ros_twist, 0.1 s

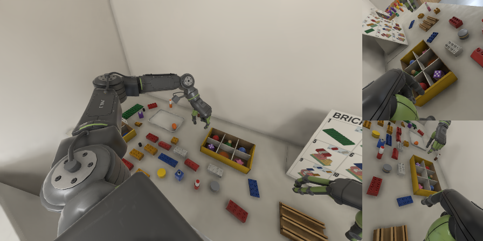R 383 -164 150, 0 1 -100, 35 94 1, 96, tips 15 -12 123, 23 101 126, 6 106 125, -10 41 66, -21 39 60. L 468 279 95, 0 -1 -100, -14 99 -1, 27, tips 16 -17 124, 15 -76 125, 7 -43 74, -10 -40 66, -21 -39 59. Base. Head 43 43. Camera 83 57 534, 53 49 -69, 68 -74 0

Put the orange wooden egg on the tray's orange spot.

right_twist: {linear: {x: 0.000, y: 0.000, z: 0.000}, angular: {x: 0.00, y: 0.00, z: 0.00}}
right_gripper: {position: 0.096}
right_thumb: {thumb_x: 0.000, thumb_y: 0.000, thumb_z: 0.000}
right_index: {index_x: 0.000, index_y: 0.000, index_z: 0.000}
right_middle: {middle_x: 0.000, middle_y: 0.000, middle_z: 0.000}
right_ring: {ring_x: 0.000, ring_y: 0.000, ring_z: 0.000}
right_little: {little_x: 0.000, little_y: 0.000, little_z: 0.000}
left_twist: {linear: {x: -0.059, y: 0.201, z: 0.001}, angular: {x: 0.05, y: 0.06, z: 0.70}}
left_gripper: {position: 0.027}
left_thumb: {thumb_x: 0.000, thumb_y: 0.000, thumb_z: 0.000}
left_index: {index_x: 0.000, index_y: 0.000, index_z: 0.000}
left_middle: {middle_x: 0.000, middle_y: 0.000, middle_z: 0.000}
left_ring: {ring_x: 0.000, ring_y: 0.000, ring_z: 0.000}
left_little: {little_x: 0.000, little_y: 0.000, little_z: 0.000}
cmd_vel: {linear: {x: 0.000, y: 0.000}, angular: {z: 0.00}}
head: {pan: 0.00, tilt: 0.00}
